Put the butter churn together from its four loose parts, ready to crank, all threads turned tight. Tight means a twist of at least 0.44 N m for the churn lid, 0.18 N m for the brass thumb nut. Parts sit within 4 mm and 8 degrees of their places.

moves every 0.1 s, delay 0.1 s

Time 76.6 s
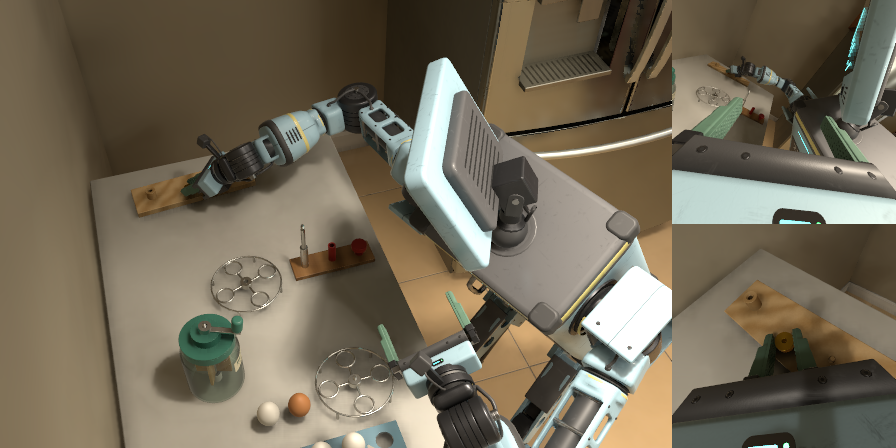C548 R401840585426563524531500595025e508799611 L527756430472507596589465529110e577821379

R501491497500499500500
R501485490500496500500
R501480481500493500500
R502475469500489500500e498501499
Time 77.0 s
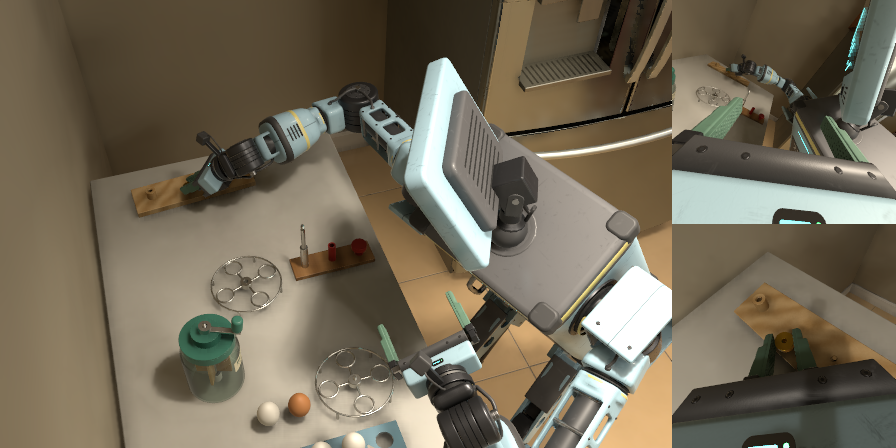C548 R401834581425563520526500597025e508799611 L527756430472507596589465529110e577821379

R504473458500486500500e494500497
R505474450500483500500e491496496
R506475446500481500500e489495495
R507476444500480500500e487494494
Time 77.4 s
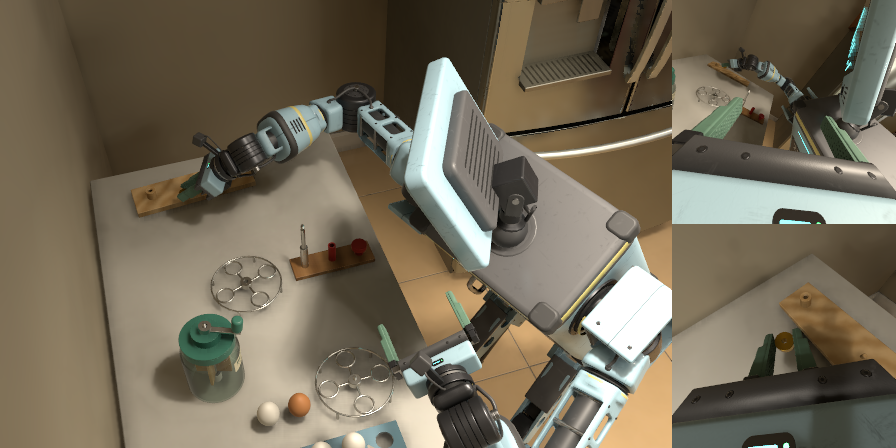C548 R403825563422563504505500600025e506798610 L527756430472507596589465529110e577821379

R509477444500480500500e486494493
R510477445499480500500e485493492
R511477445499480500500e484493491
R512479445500480500500
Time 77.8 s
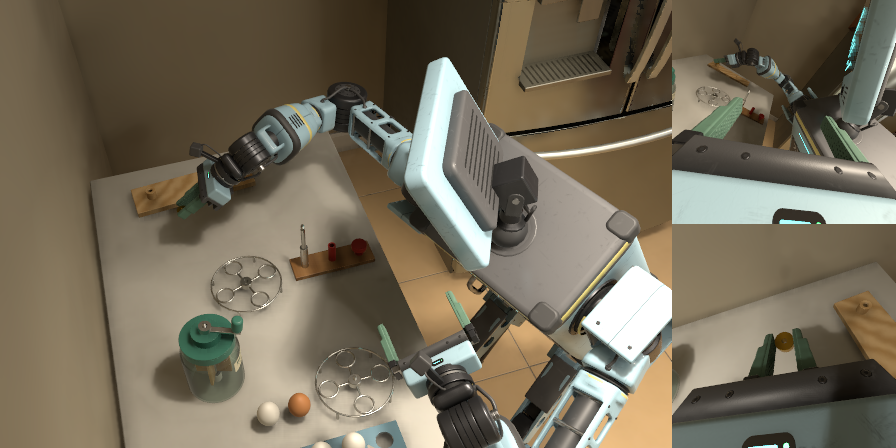C548 R408814539425563481475500597025e500795607 L527756430472507596589465529110e577821379

R513478444500480500500
R515479445500479500500
R516479445500479500500
R516480446499480500500
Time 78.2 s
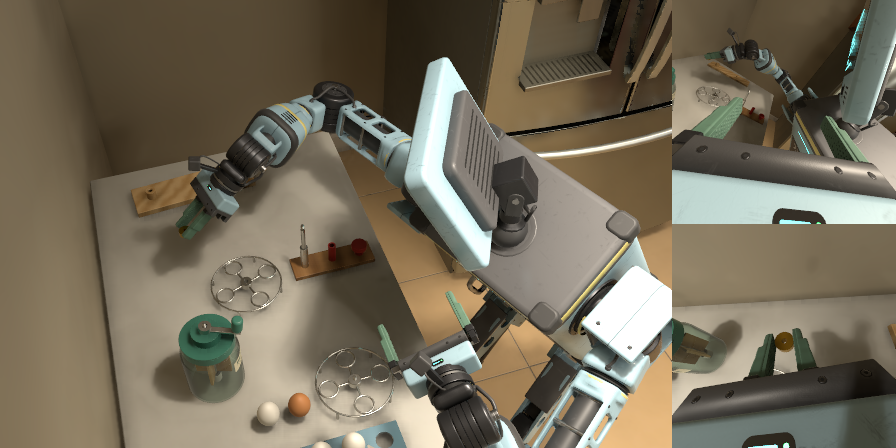C548 R414805514434563459446500584025e492791601 L527756429472507596589465529110e577821379

R517480446499480500500
R519481446500480500500
R521482446500480500500
R522482447499480500500
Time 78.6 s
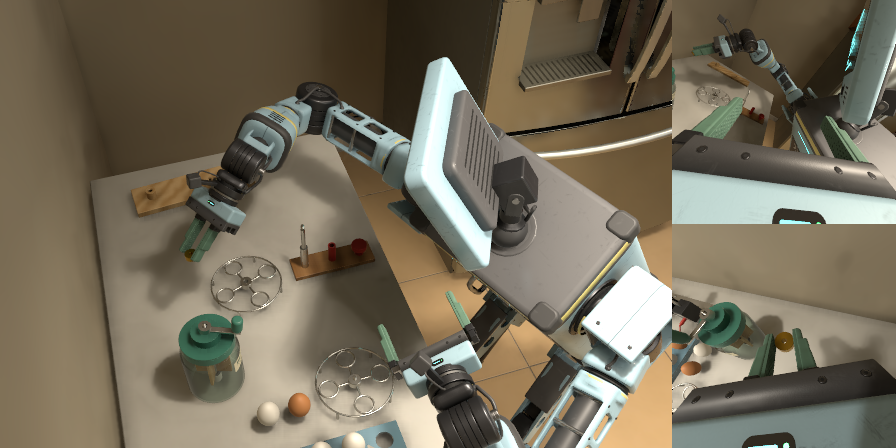C548 R422796490450563441423500564025e482784592 L527756430472507596589465529110e577821379

R521482449499480500500
R519485456500482500500
R516488464500486500500e488486478
R512492475499490500500e492491484
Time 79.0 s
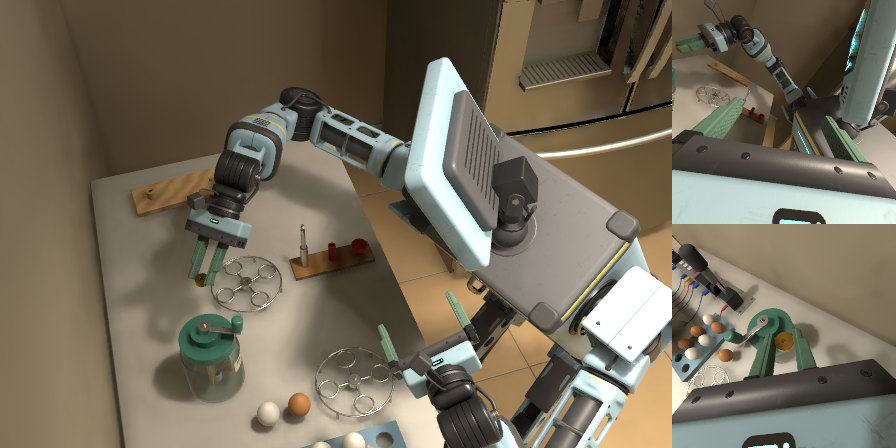C548 R432789468471563428408500538025e472777577 L527756429472507596589465529110e577821379

R508494485499494501500e495497490
R504498494500497500500e498497495
Re500497499
hold
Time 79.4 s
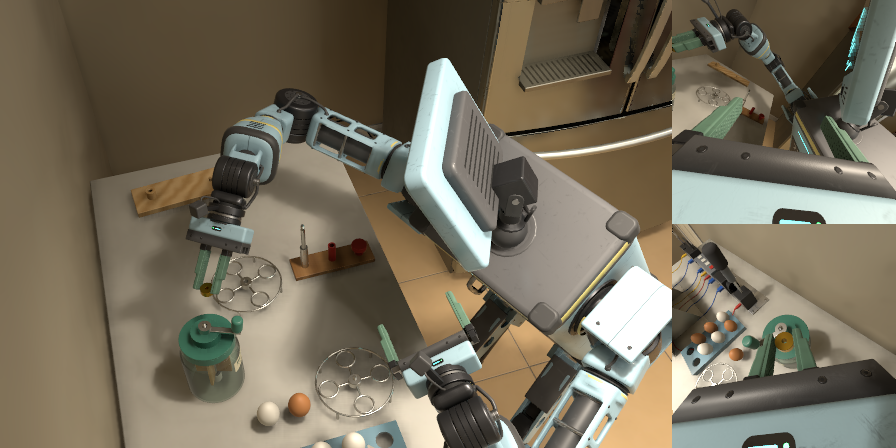C548 R435787464475563426405500533025e471775574 L527756429472507596589465529110e577821379

hold
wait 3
R499501496
R498503492
R498505486501500501500
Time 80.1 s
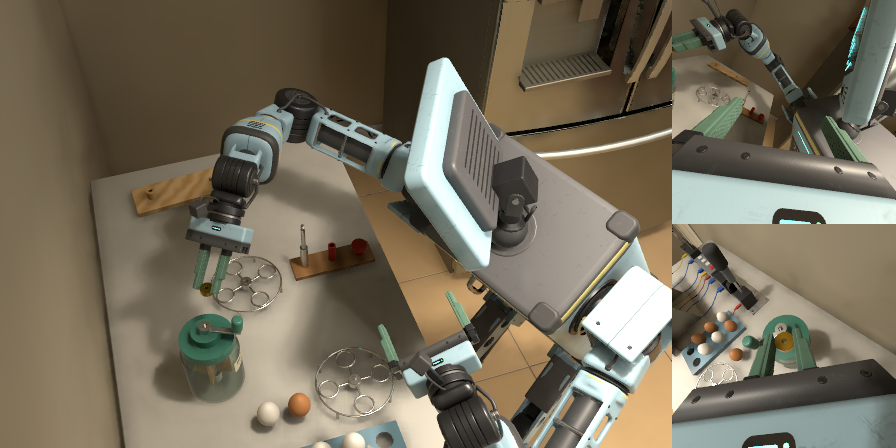C548 R434787463475563426406500533025e471775574 L527756430472507596589465529110e577821379

R497506481
R497507479501500501500
R497508481
R498507487500500501500
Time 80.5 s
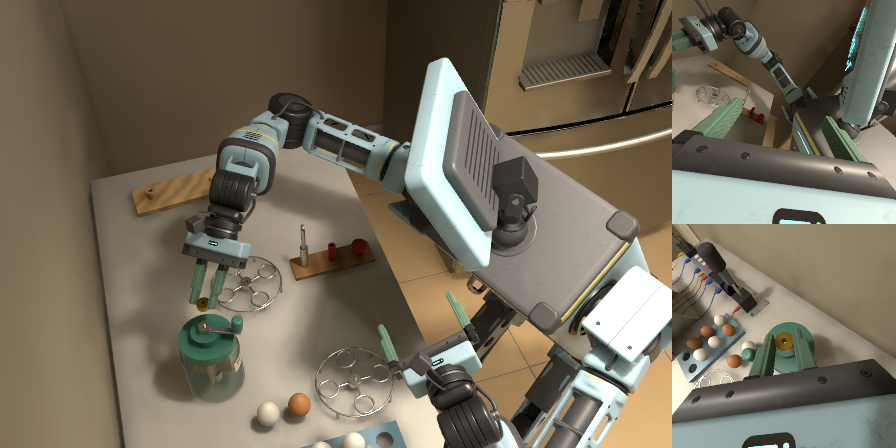C548 R433791454474564427405499533025e468774566 L527756429472507596589465529110e577821379

R499507493
R499505497
R500504499
hold
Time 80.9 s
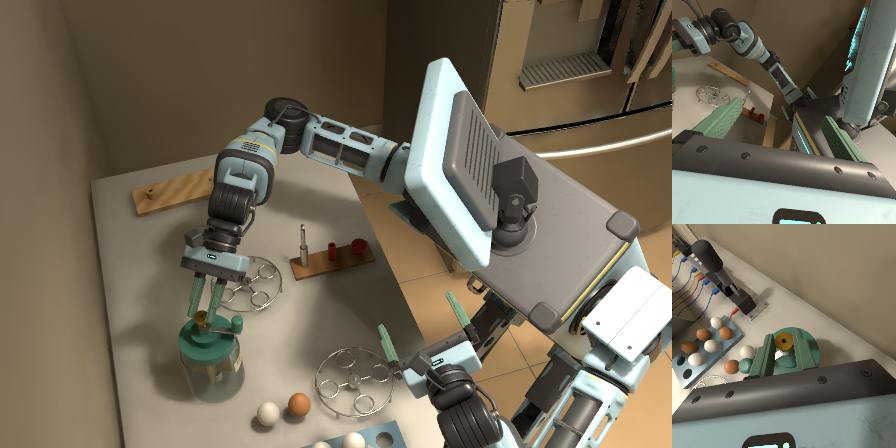C548 R433793452474563427405498533025e467774565 L527756430472507596589465529110e577821379

R500501501
hold
hold
hold
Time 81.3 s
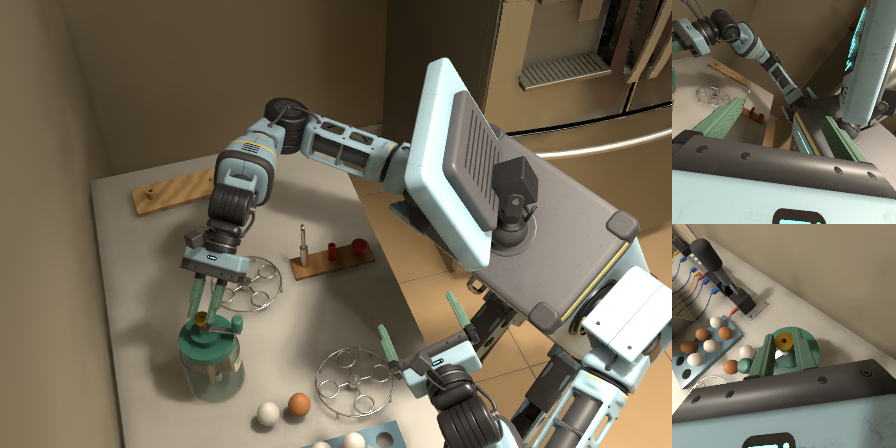C548 R433794452474563427405498533025e467774565 L527756430472507596589465529110e577821379

R500502500
R500504500
R500504500
R500504500
R500504500
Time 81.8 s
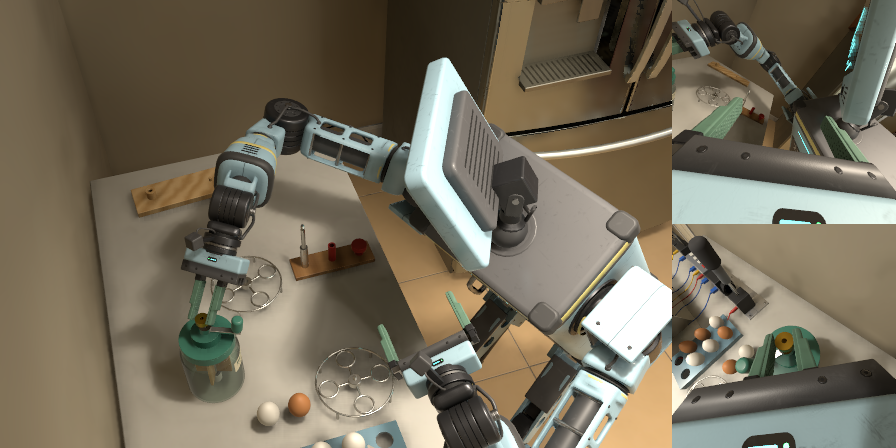C548 R433795452474563427405498533025e467775565 L527756430472507596589465529110e577821379

R500505500
R500504500
R500500500
hold
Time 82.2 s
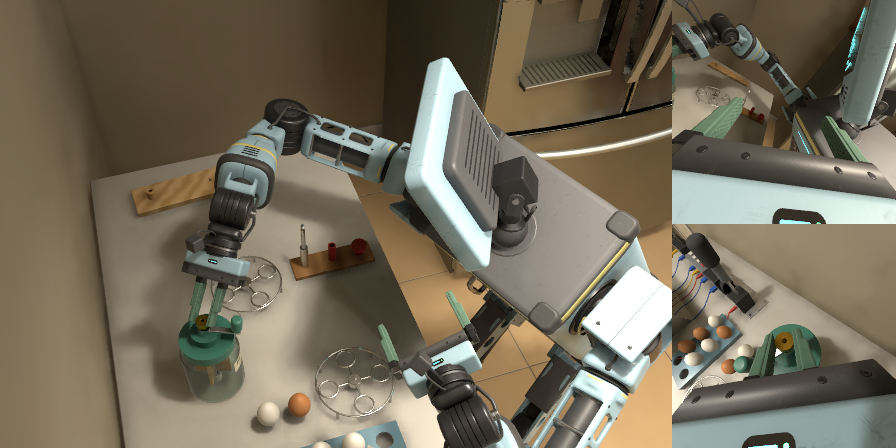C548 R433796452474563427406498533025e467775565 L528756430472507596589465529110e577821379

hold
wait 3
R500500500501500500512 L498497504499499500500
L496493510499497501495
R500500500504496499500 L491487519498494502500
